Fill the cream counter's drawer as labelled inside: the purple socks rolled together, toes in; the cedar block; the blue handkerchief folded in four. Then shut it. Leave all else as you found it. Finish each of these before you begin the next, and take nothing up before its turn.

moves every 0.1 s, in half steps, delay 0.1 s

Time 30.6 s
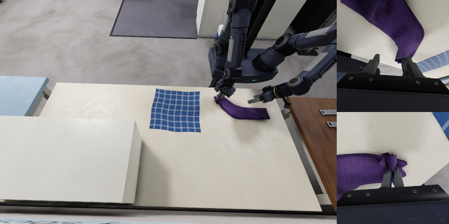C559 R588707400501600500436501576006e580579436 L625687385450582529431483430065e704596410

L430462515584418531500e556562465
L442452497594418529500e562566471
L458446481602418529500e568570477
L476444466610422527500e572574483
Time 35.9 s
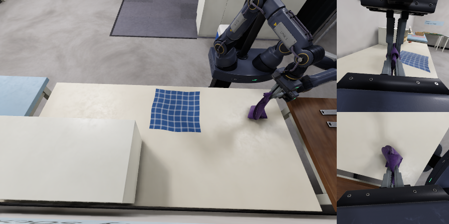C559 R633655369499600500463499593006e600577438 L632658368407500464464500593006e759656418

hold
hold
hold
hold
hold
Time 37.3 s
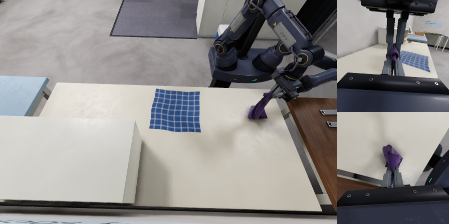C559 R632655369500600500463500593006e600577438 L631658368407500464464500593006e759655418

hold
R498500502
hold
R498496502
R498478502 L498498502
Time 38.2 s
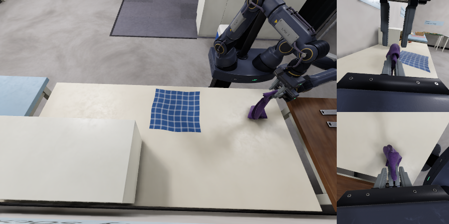C559 R631648369499600500463499593032e599577439 L632658368407500464464500593006e759656418

R470480488500492500540e496504496 L498500502420502467500e500516500
R480492492500494500529e494504494 L498500504405502461500e500534502
Re496504494 L500498502403502461500e498552502
L498498504401504461500e492572502
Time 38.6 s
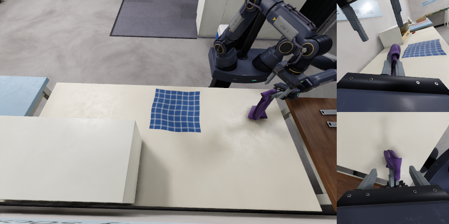C559 R626643366499600500458499591088e597577438 L632658369407501464470551580006e759658418

L498500502401504463500
L498498504393504461500e486564502
L498498504393504461500
L498498502397502463500
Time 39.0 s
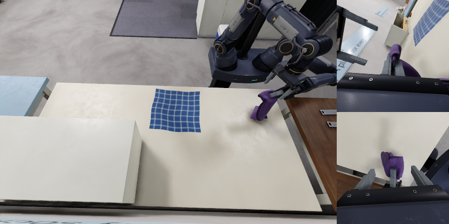C559 R626643366499600500457499591090e597577438 L631658369406501466493597522006e757672419

L498500502397502463500
L498498504395502463500e490530502
L498498504397502463500
L498498502395502463500e490532502
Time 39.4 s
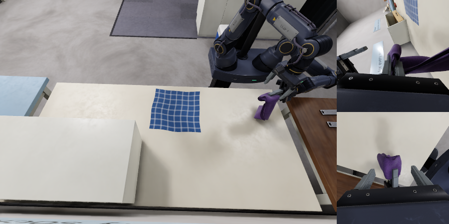C559 R626643366499600500458499591090e597577438 L632658369406501466519584449006e755678419

L498498502396502465500
L498498502398502467500
L498498502398502465500e490524502
L498498502398500465500
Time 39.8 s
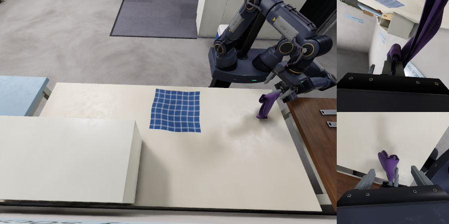C559 R626643366499600500458499591090e597577438 L631658369406500467532517407006e753684419

L498498502396500465500e488524502
L498498504398500465500
L500498504396500465500e488524502
L500498502398500467500
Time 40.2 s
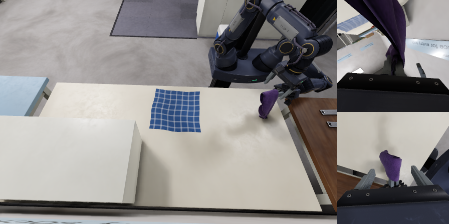C559 R626643366499600500458499591090e597577438 L631658369405499468527441424006e751688420

L498500502398500467500
L498498502398500465500e488516500
L498498502398498465500
L498498502396498465500
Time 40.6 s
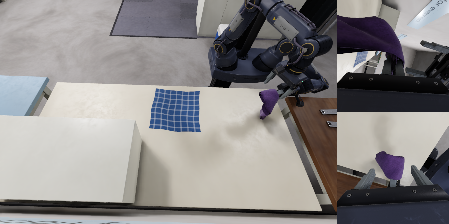C559 R626643366499600500458499591090e597577438 L631658369405498469506401488006e749693420

L498500502396498465500e492510500
L500498502397498463500
L500498502397498463500e496504498
L498498502410498467500e488514498
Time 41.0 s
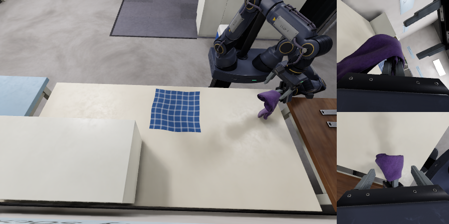C559 R626643366499600500458499591090e597577438 L631658369405499468481423560006e748694421

L498500502446498481500
hold
hold
L498498502
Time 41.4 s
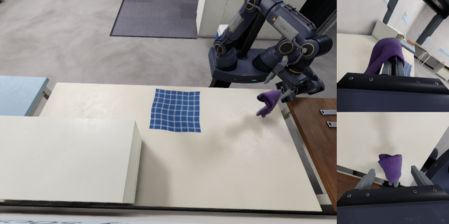C559 R626643366499600500458499591090e597577438 L631658369405499468471458586006e747696421

hold
hold
hold
hold
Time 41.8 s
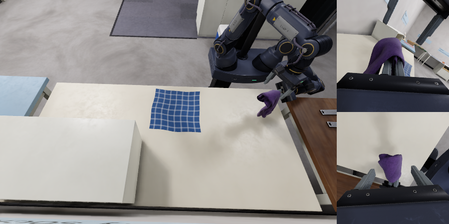C559 R626643366499600500458499591090e597577438 L631658369405500468471458586006e747696421

hold
hold
hold
hold
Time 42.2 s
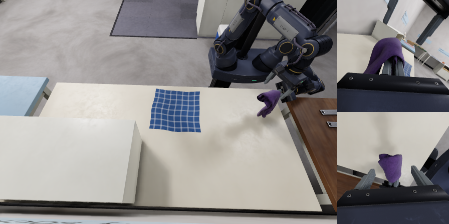C559 R626643366499600500458499591090e597577438 L631658369405500468471458586006e747696421

hold
hold
hold
hold
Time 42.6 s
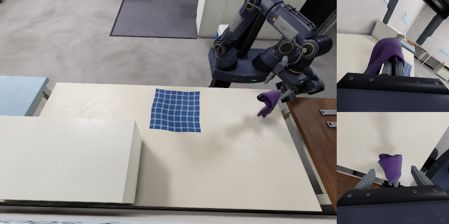C559 R626643366499600500458499591090e597577438 L631658369405500468471458586006e747696421

hold
hold
L500500496494496496500
L502500486484492492500
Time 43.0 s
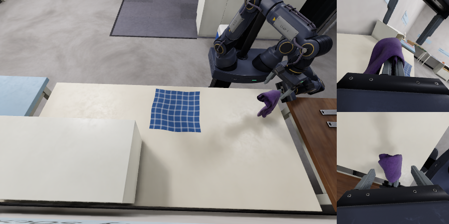C559 R626643366499600500458499591090e597577438 L631658369405500468471458586006e747696421

L502500480474488488500e516466492
L504498476466484484500e528444490
L504496478458484481500e530430488
L504492486450490481500e530428492
